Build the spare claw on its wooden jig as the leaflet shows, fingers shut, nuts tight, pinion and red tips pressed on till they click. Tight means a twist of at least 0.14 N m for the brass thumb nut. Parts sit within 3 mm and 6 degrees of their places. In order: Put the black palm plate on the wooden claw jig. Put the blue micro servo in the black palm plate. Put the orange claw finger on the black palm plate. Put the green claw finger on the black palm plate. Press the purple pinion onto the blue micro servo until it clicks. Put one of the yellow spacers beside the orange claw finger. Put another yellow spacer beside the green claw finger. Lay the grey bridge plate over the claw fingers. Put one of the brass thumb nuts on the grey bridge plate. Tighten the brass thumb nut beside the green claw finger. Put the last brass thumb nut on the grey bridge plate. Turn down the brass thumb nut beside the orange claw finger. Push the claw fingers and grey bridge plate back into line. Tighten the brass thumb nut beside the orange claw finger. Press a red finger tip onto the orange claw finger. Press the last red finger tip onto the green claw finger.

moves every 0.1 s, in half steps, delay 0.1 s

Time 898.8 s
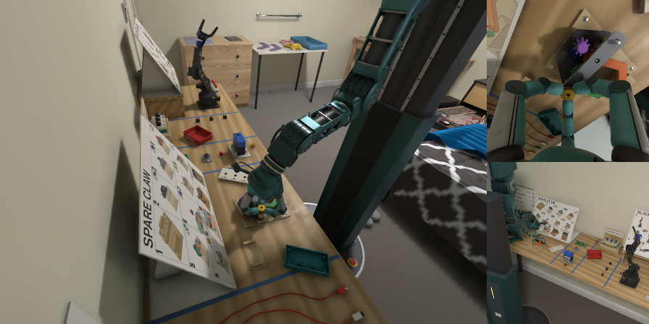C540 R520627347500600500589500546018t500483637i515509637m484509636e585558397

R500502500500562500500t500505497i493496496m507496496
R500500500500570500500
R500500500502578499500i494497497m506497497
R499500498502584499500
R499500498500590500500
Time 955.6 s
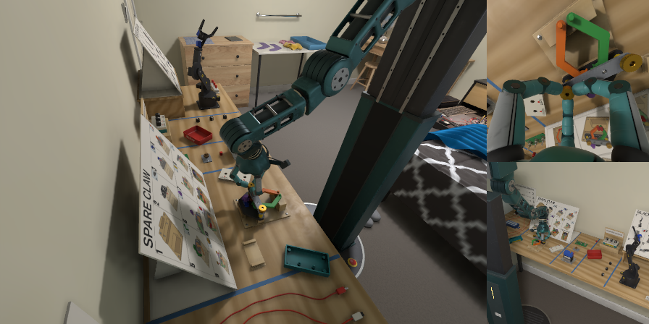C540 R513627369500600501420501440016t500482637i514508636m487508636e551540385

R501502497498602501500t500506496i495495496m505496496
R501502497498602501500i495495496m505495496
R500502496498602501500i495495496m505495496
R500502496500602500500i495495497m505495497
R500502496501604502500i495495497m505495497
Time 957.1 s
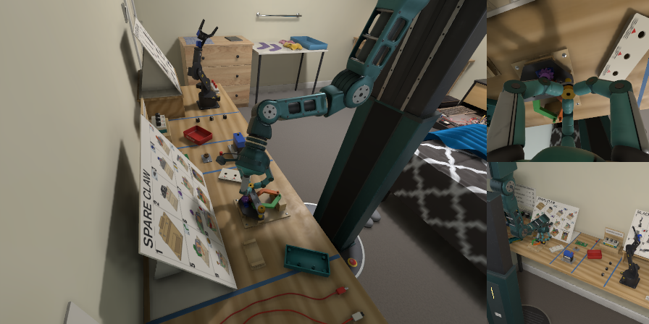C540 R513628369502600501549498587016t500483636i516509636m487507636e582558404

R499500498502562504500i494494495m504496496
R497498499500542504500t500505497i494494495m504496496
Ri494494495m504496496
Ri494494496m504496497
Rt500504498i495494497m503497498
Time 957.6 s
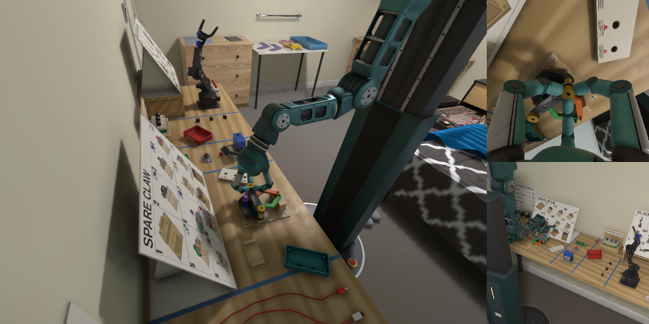C540 R513628368502600500582499558016t500483636i515509636m487507636e587559404

Rt500503499i497496498m502498499
Rt500501499i498498499m501499499
R500498500t500500499i500500499m500500499
R500496500501480502500t500499499i501500499m499500499
R500496500500456500500t500498499i501501499m499501499
R498496501500440500500t500498500i502501500m498501500
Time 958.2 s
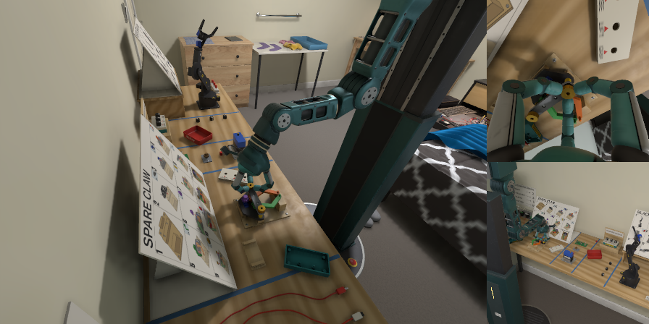C540 R513627368501600500578499562019t500481636i517510636m486508636e587559404

R498498501500432500500t500498500i502501500m498501500
R500500500500424500500t500499500
R498500501499416498500
R498500501499408498500m498501500
R497500499499402498500i499500500m498501500
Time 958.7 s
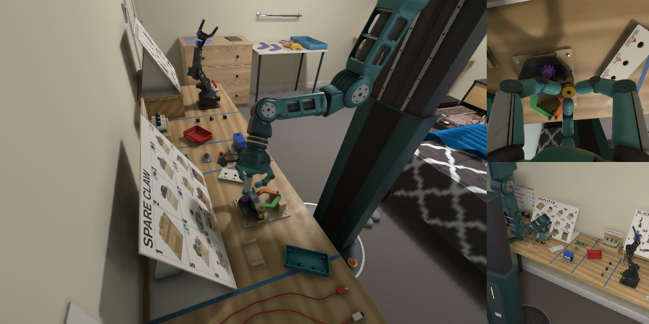C540 R513627368501600501514499599024t500479636i519511636m484509636e576556403

R497500499500396500500t500500501
R498498501499394498500
R500500500499394498500
R500500500499394498500m499501500
R500500500499394498500m499501501
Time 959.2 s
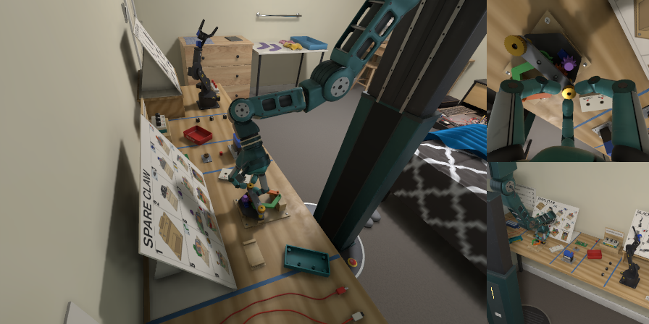C540 R513627368500600500433500575025t500479636i518511636m483510636e562551399

R499498498500396500500
R499498498500398500500
R500498500502398499500
R500500500502398499500
R499500498500398500500
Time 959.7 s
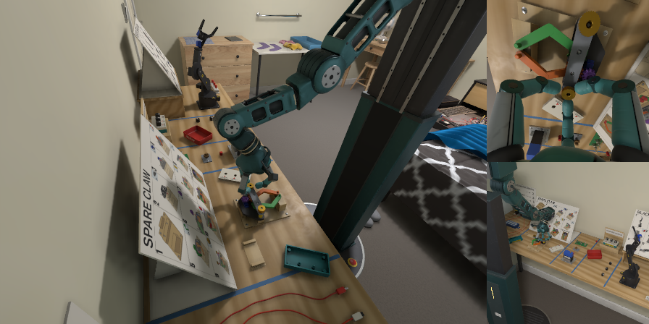C540 R513627368500600500403500477025t500479637i518510636m481511637e551541387

R501500497500398500500
R502500499500398500500
R502500499500398500500
R502500499500398500500
R500500500500396500500
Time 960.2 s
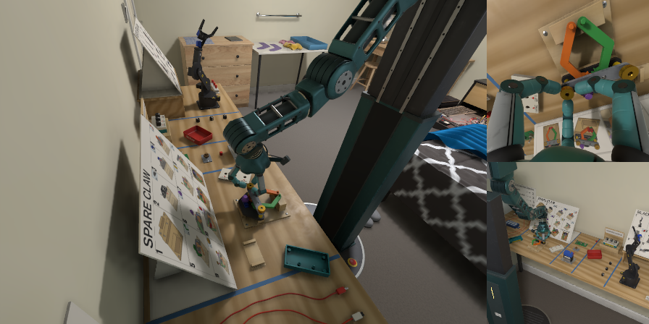C540 R513627368501600500463500407025t500479637i518510636m481511637e560546384

R500500500500396500500
R502500499500394500500
R503500501500394500500
R501500502498394501500
R500502500498396501500
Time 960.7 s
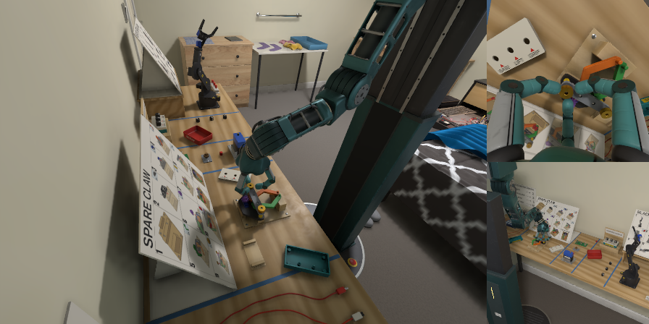C540 R513627368501600501557500418025t500479637i518510636m481511637e576555392

R502502499498402501500
R503500501498410501500
R501500502498420501500
R500500500498426501500
R500500500498432501500
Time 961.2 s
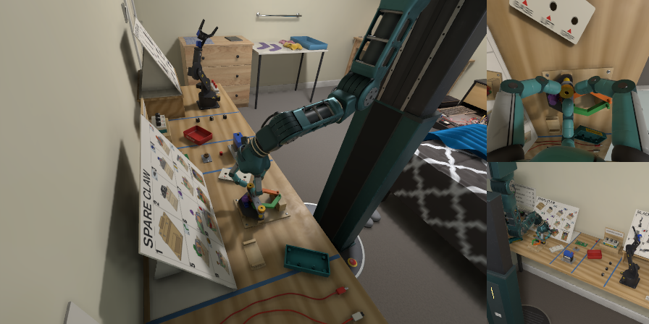C540 R513627368501600501598499483025t500479637i518510636m481511637e585558400

R500500500498440501500
R498500501500460500500
R499500503500484500500
hold
hold
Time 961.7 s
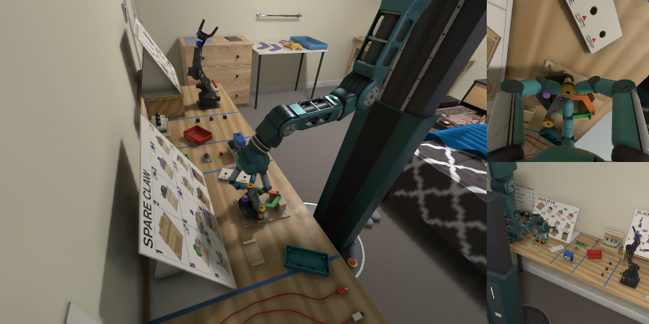C540 R513627368500600500596500526025t500479637i518510636m481511637e588559403

R502504499t500502500i499499500m502499500
R502506499t500505500i496498500m505497500
Rt500505500
R500500500500504500500t500499500i496498500m505497500
R500502500500524500500i501500500m505497500
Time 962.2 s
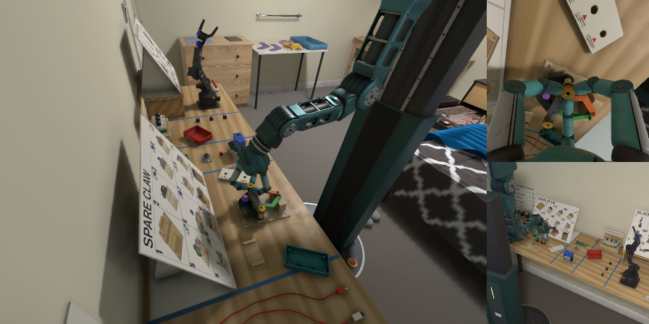C540 R513627368500600500597500526019t500482637i516509637m485508637e588559403

R502502499500548500500t500501499i499499499m501499499
R500500500500564500500t500505497i496498497m503498497
R500500500502570499500t500507497i493496496m504497496
R500500500502578499500t500507496i493495495m506496495
R500500500500586500500t500506497m505497496
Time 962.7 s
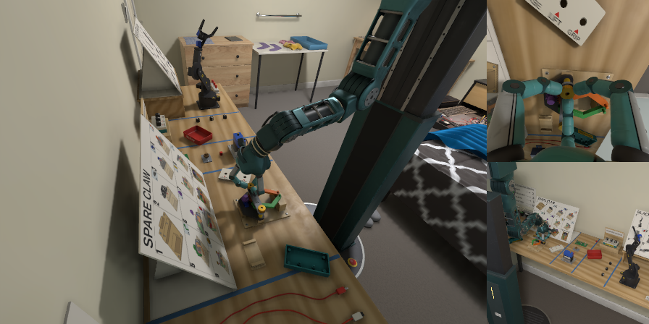C540 R513628368501600500597499475017t500482636i515509636m487507636e584558399

R500500500500592500500i494496496m505497496
R500500500502598499500i494496496
R500500500502604499500
R500500500502608499500
R500500500502606499500
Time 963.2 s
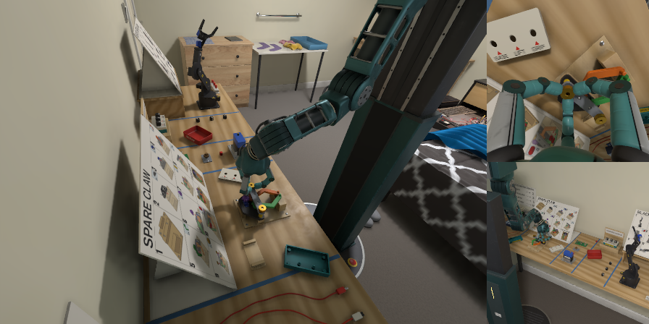C540 R513628368500600500540500408016t500482636i515509636m488507635e570552388

R502500499502604499500
R502498499502604499500i494495496
R502498499500604500500i495495496
R501500497500602500500i495495497m504496498
R501500497500602500500i495495497m504496498
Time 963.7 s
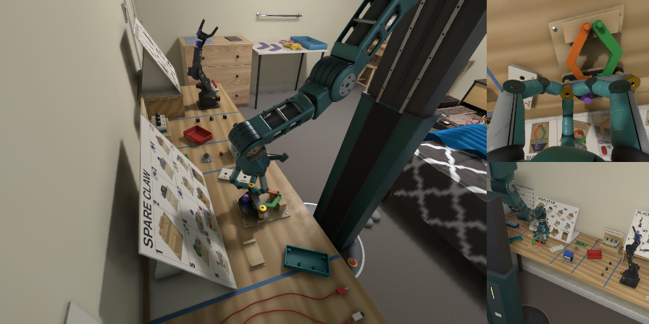C540 R513628369500600500454500411016t500482636i515508636m487507635e557544384

R501500497500602500500i495495497m504496498
R501500497500602500500i496495497m505496497
R501500497500604500500i496495497m505496497
R501500497498604501500i496495497m505495496
R501502497498602501500i496495497m505495496
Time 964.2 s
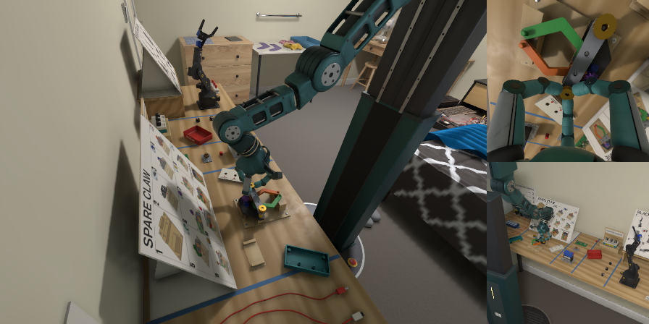C540 R513627369501600501401501487016t500482637i514508635m487508636e550541388

R503502497499602503500i496495497m505495496
R503502497501604502500i496495497m505495497
R501502497501604502500i495495497m505495497
R500502496499606503500i495495497m505495497
R500502496500608504500i495495496m505495496
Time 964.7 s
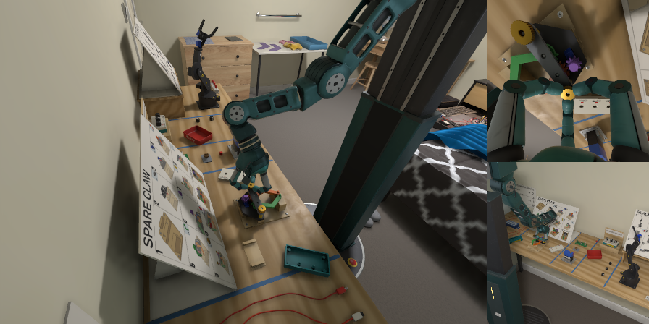C540 R513627369502600501433500574016t500483636i515509636m487508636e561550398

R501502497500606504500i495495496m505495496
R501500497502604504500i495494496m505495496
R501500497502598504500i494494497m504496497
R499500498500590504500i494494497m504496497
R499500498500582504500i494494497m504496497
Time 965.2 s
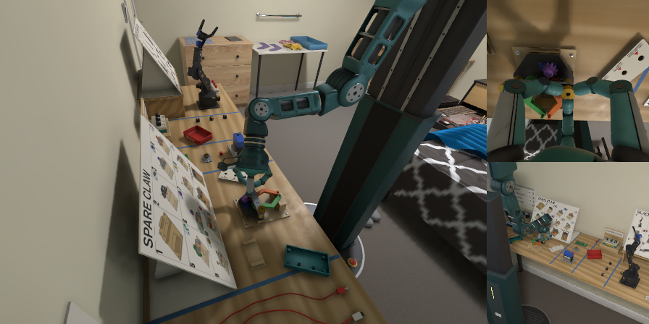C540 R513628369502600501523499597016t500483636i515509636m487507636e579557403

R499500498502574504500i494494496m504496497
R497500499502568504500i494494496m504496497
R497498499502558504500i494494496m504496497
R497498499502536504500i494494496m504496497
Ri494494496m504496497
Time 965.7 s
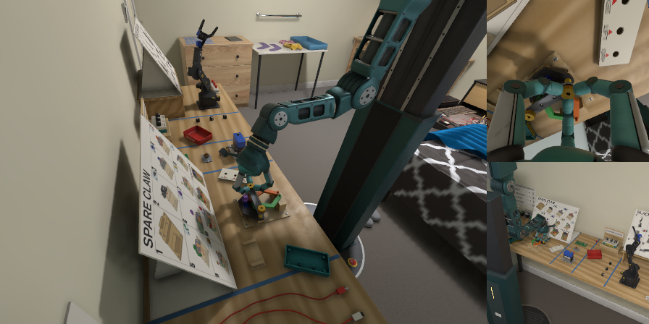C540 R513628368502600500578498562016t500483636i515509636m487507636e586558404

Ri494494496m504496497
Ri494494496m504496497
Rt500503498i496495497m501497498
Ri496495497m501497498
R500498500t500502499i498497499m501499499
Rt500501500i499500500m501500500
R500496500500486500500t500499500i501500500m499500500
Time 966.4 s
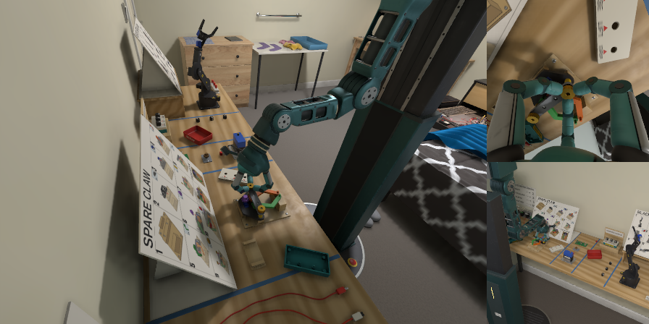C540 R513628368501600500582499558017t500482636i515509636m487508636e587559404

R500494500500462500500t500499500i501501500m499501500
R498496501500444500500t500498499i502501499m498501499
R500498500500434500500t500498499i502501499m498501499
R500500500500426500500i502501499m498501500
R498500501499420498500
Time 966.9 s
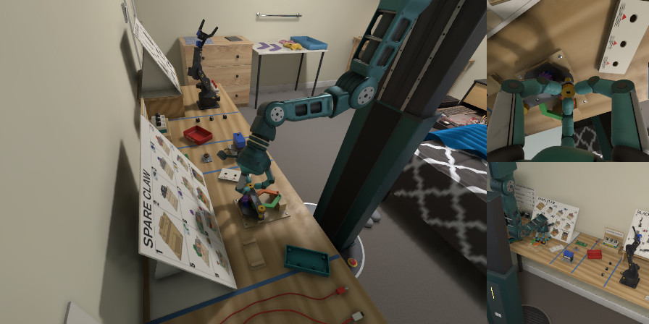C540 R513627368501600501555499584022t500480636i518510636m485509636e584558404

R498500501499412498500m498501500
R498500501497404499500m498501500
R497500499497398499500i499500500m498501500
R497500499500394500500
R500500500500392500500
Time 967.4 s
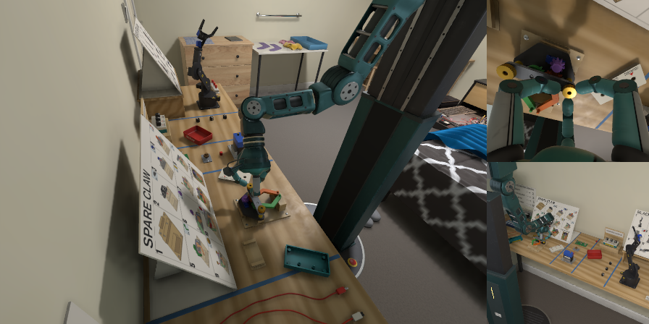C540 R513627368500600500464500593026t500479636i519511636m482510636e567553400

R500500500501394497500
R498498501501396497500
R500498500500396500500
R500500500500396500500
R500500500502398499500
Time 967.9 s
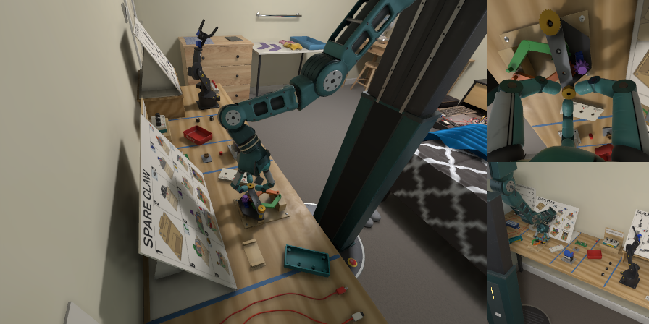C540 R513627368500600500402500521025t500479636i518511636m482510636e553544392

R499498498502398499500
R501500497499398498500
R501500497499398498500
R500500500500398500500
R500500500501396502500
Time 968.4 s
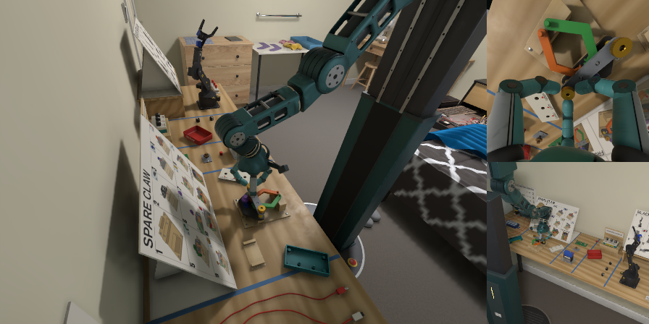C540 R513627368501600500427501432025t500479636i518511636m482510636e554542384

R502500499500398500500
R502500499500398500500
R500500500500396500500
R502500499500394500500
R503500501498394501500
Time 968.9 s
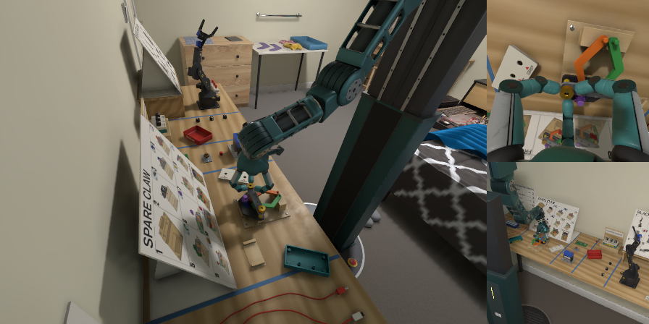C540 R513627368501600500505500400025t500479636i518511636m482510636e565549386

R503500501498394501500
R501500502498396501500
R500502500498400501500
R502502499498408501500
R500500500498416501500
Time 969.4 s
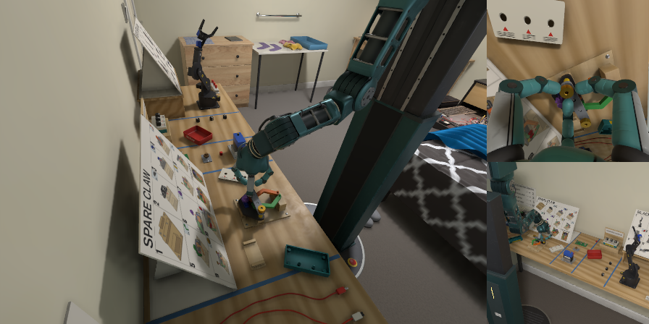C540 R513627368501600501590499456025t500479636i518511636m482510636e583557398

R500500500498424501500
R501500502498430501500
R501500502498436501500
R500500500498452501500
hold
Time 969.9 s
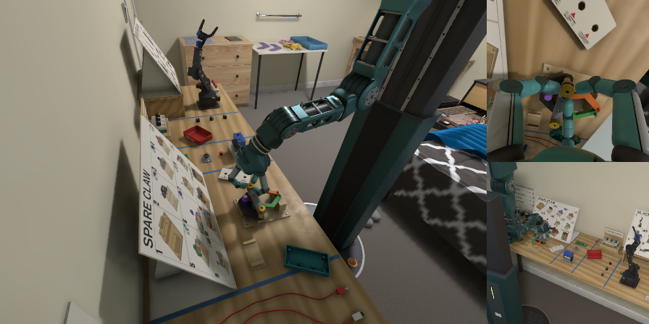C540 R513627368501600501599499516025t500479636i518511636m482510636e587559402

R500500500500494500500
hold
hold
R500504500t500505500i496498500m504498500
R501506502
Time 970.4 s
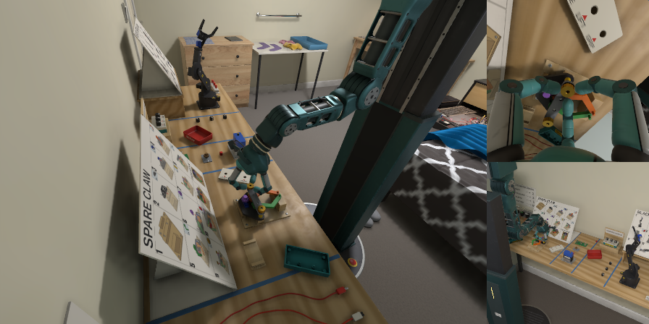C540 R513627368500600500596500527025t500479636i518511636m482510636e588559403

hold
R500502500500504500500t500498500i501500500m504498500
R502502499500526500500m504498500
R502502499500550500500t500500499i499500500m501500500
R500500500502562499500t500504498i496498498m501499498
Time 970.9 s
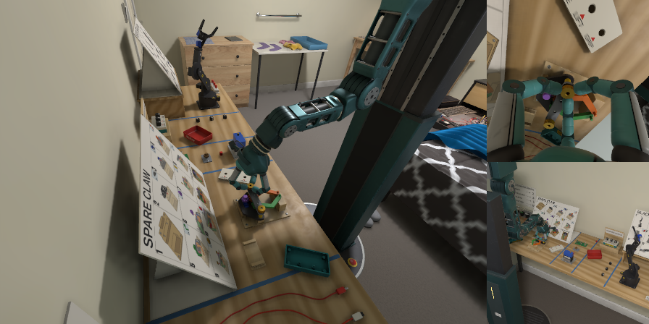C540 R513627368500600500598500519020t500480636i517510636m487508636e588559403

R498500501502570499500t500506497i493496496m503498496
R498500501500578500500t500506497i493496496m505497496
R500500500500584500500t500505498
R500500500502592499500m505497497
R500500500503600501500
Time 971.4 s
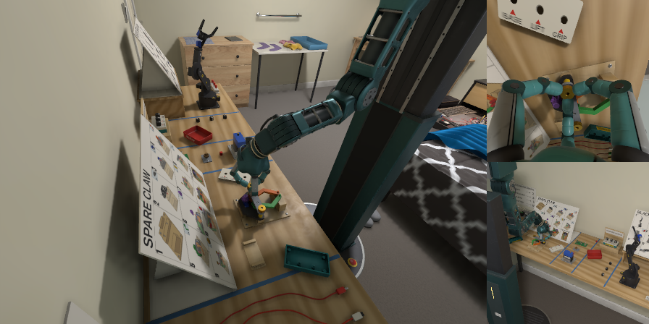C540 R513628368501600500588499453017t500482635i515509636m487507635e582557397

R500500500503604501500
R500500500500606500500
R500500500500606500500
R500500500502606499500
R502500499501604497500
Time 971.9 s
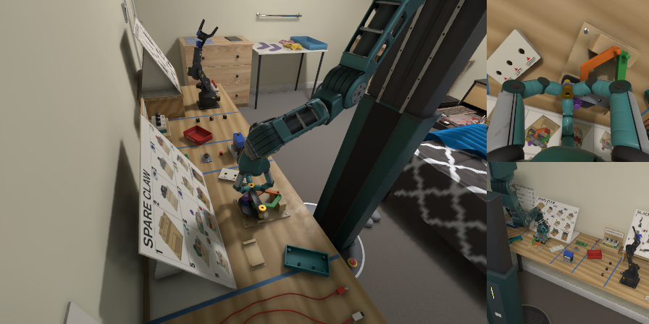C540 R513628368500600500501500400016t500482636i515509636m487507635e563548385

R502500499500602500500
R501500497500602500500i495496497m504497498
R501500497500602500500
R501500497500602500500i496496497m504496498
R501500497500604500500i496496497m504496497
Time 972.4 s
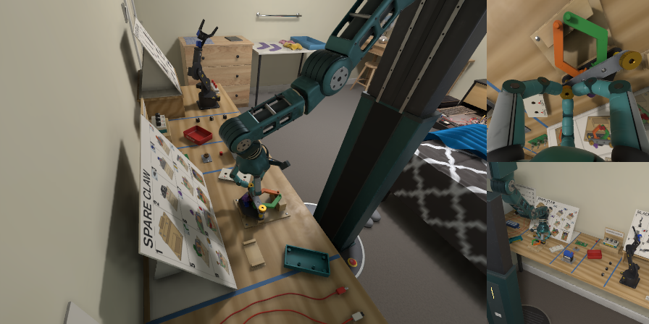C540 R513628369500600501424500435016t500482636i514508635m487508635e552541384

R501500497500602500500t500506497i496496497m504496497
R503500497498602501500i496496498m504496497
R503500497498602501500i496496498m504495497
R501502497499602503500t500505497i496496497m505495497
R500502496501604502500i495496497m505495497
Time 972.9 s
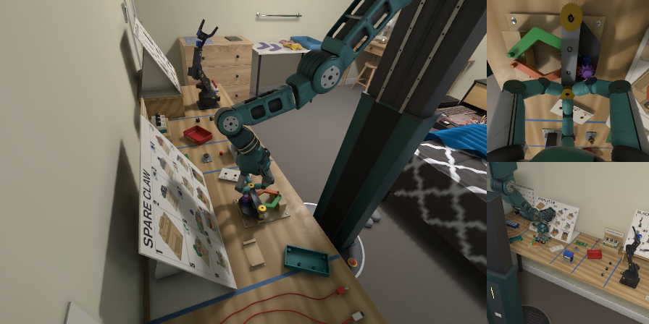C540 R513627369501600501406501534016t500483636i515508636m486508636e555546395

R500502496501606502500i495495497m505495497
R501502497499606503500i495495497m505495496
R501502497500608504500i495495497m505495496
R501502497502606504500i495495496m504495496
R501500497502604504500i495495497m504495497
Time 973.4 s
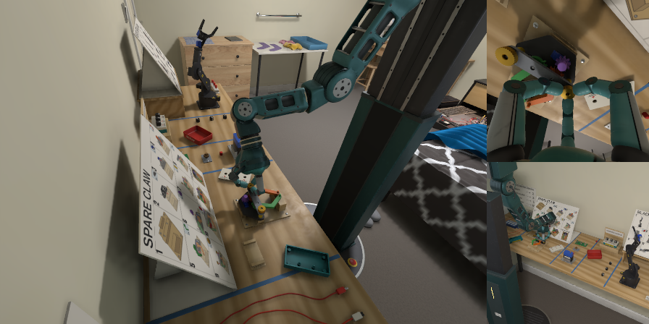C540 R513628369502600501477500597016t500483636i515509636m487508636e572555402

R501500497500596504500i495495496m504495497
R499500498500590504500i495495496m504495497
R499500498502582504500i494495496m504495497
R499500498502574504500i495495497m504495497
R499498498502568504500i495495497m503496497
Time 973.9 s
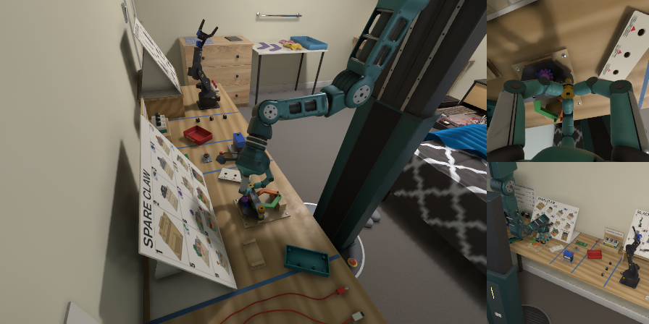C540 R513628368502600500557499582016t500483636i515509636m487507636e584558404

R499498498502558504500t500504497i495495497m503496497
R497498499502536504500i494495496m503496497
Rt500505497i494495496m503496497
Ri495495496m503496497
Ri495495496m503496497
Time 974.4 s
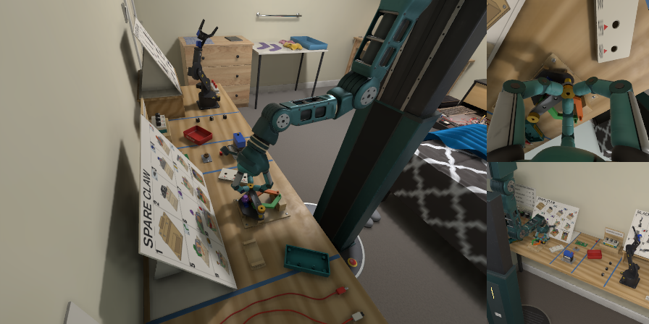C540 R513628368502600500582499557016t500482636i515509636m487507636e587559404

Rt500504498i496496498m502497498
Rt500501499i499499499m501499499
R500498500501496502500t500499500i501500500m499500500
R500496500501474502500t500499500i501501500
R500494500500452500500t500498500i502501500m498501500
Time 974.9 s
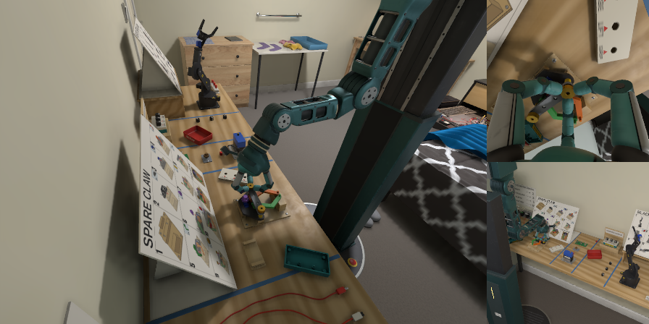C540 R513628368501600500580499561019t500481636i516509636m486508636e587559404

R498496501500438500500t500498500m498501500
R498498501500430500500
R498500501499422498500
R498500501499416498500
R497500499499408498500m498501500
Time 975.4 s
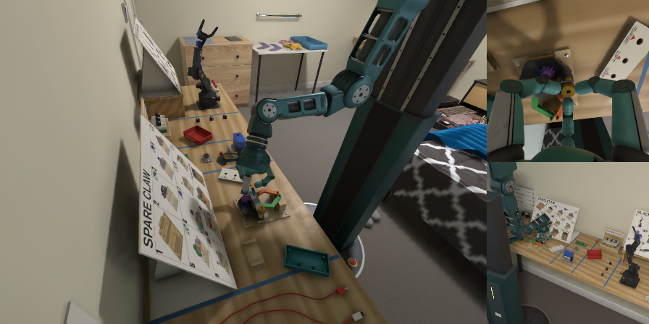C540 R513627369501600501520499598023t500479636i518510636m485509636e579557403

R499500498497400499500
R498500501497396499500
R500500500500394500500
R500500500500392500500
R500500500499394498500m499500500
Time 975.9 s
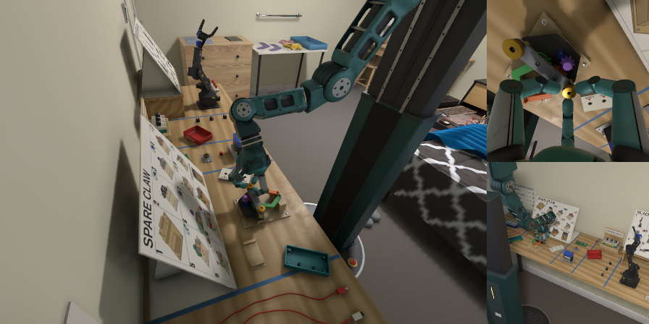C540 R513627368500600500430500571024t500479636i518510636m483510636e562550398

R499498498501398497500
R499498498502398499500
R500500500500398500500
R500500500499398498500
R499498498500396500500m499500500
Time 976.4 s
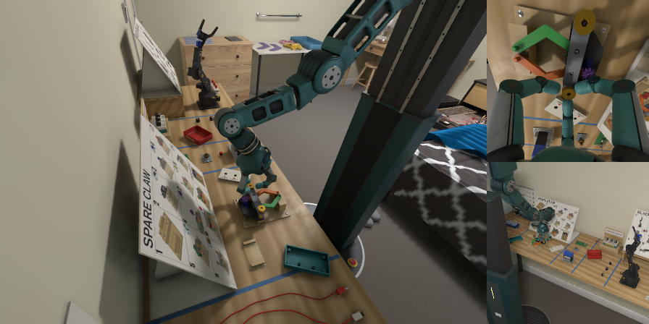C540 R513627368500600500400500493025t500479636i518510636m482510636e552543391

R499498498500398500500
R502500499500398500500
R502500499500398500500
R502500499500398500500
R500500500500398500500
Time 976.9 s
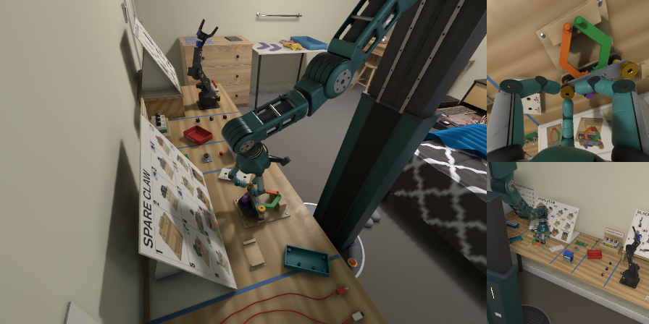C540 R513627368501600500449500414025t500479636i518510636m482511636e555543384

R500500500500396500500
R502500499501396502500
R502502499499394503500
R503502501498392501500
R501500502500394500500
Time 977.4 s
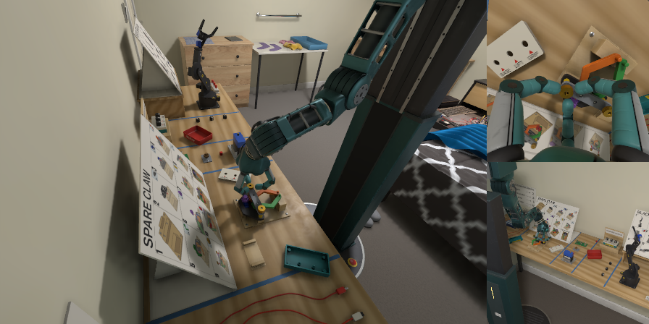C540 R513627368501600500553500415025t500479636i518510636m482511636e574554391

R500500500500398500500
R500500500498404501500
R500500500498412501500
R501500502498420501500
R503502501497428499500
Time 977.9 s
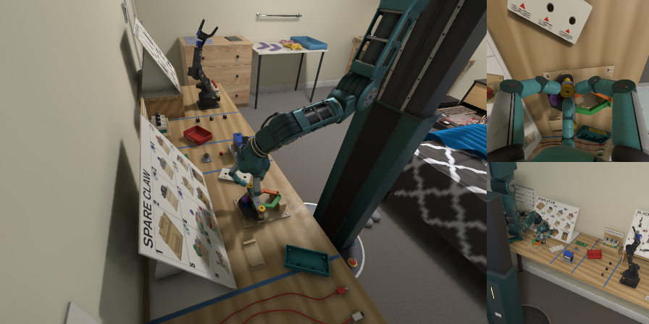C540 R513627368501600501598499478025t500479636i518510636m482511636e584558399

R500502500497434499500
R498500501498442501500
R498500501501464502500
hold
hold
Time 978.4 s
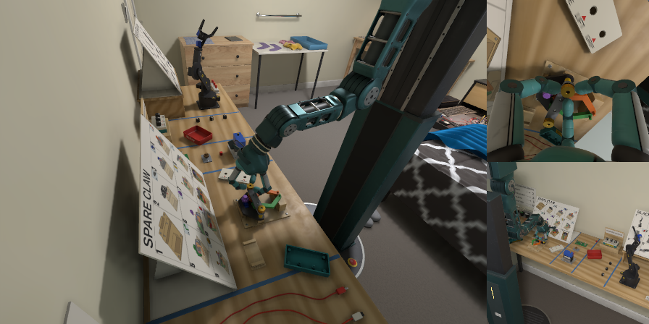C540 R513627368500600501596500526025t500479636i518510636m482511636e588559403

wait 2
R503500501
R503500501499500498500
hold
R500500500
hold
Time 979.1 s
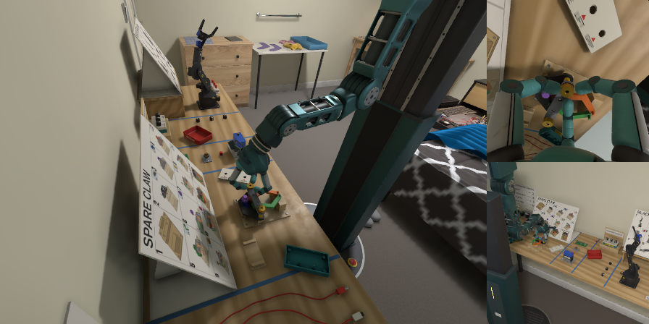C540 R513627368501600500597499526025t500479636i518510636m482511636e588559403

hold
R500502500t500505500i496498500m504498500
R500504500
R500504500t500500501i496498500m504498500
Rt500498500i501500500m504498500
Rm504498500
R500502500500504500500m504498500
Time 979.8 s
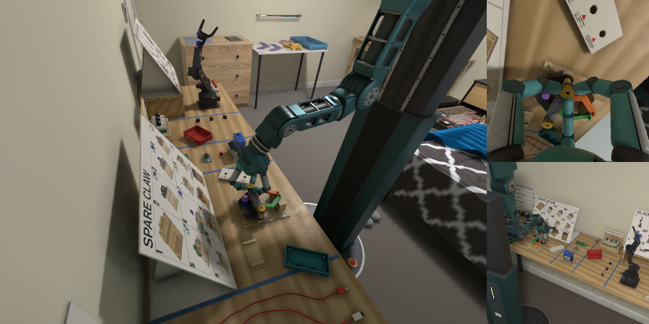C540 R513628368501600500597499526020t500480637i516509636m486508636e588559403

R500502500500524500500t500504498i495497498m503498498
R500500500500548500500t500508496i489494494m507496494
R498500501501564502500t500509495i489494493m508495493
R500500500501570502500t500510494i489493492m510494492
R500500500502578499500t500511494i488493491m512493491
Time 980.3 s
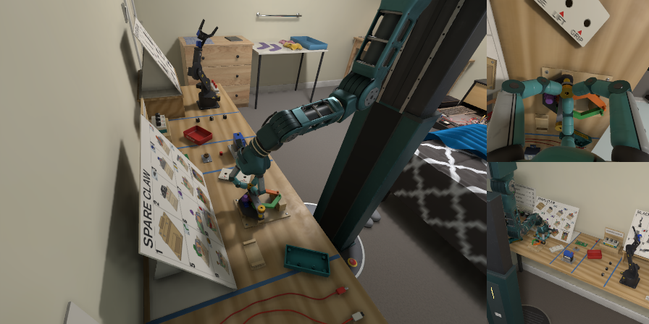C540 R513628368501600500599499489016t500481636i514508636m488507635e586558401

R500500500502584499500t500512492i486492489m513492489
R500500500500592500500t500513491i484491487m515491487
R501500502500600500500t500515490i482490485m517490485
R501500502502604499500t500515490i481489484m517490485
R500498500502606499500
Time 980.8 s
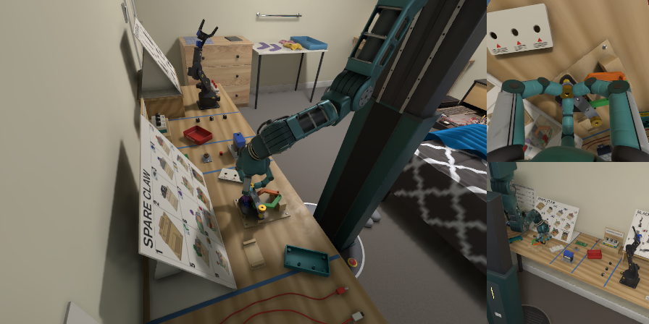C540 R513628368500600500549500413014t500482635i514508635m489506634e574554390

R500498500502608499500
R501498502502606499500
R503498501502604499500
R503498501500602500500
R504500500500602500500
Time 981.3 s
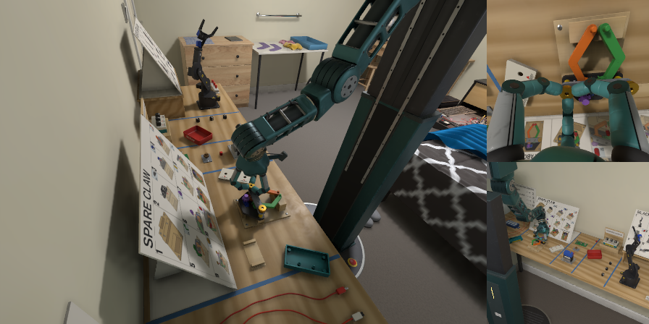C540 R513628368500600501463501407014t500482636i513508635m489506634e560546384

R504500500500602500500i482490485m516490487
R504500498499602498500
R504500498499602498500
R504500498500604500500
R505502498499604503500
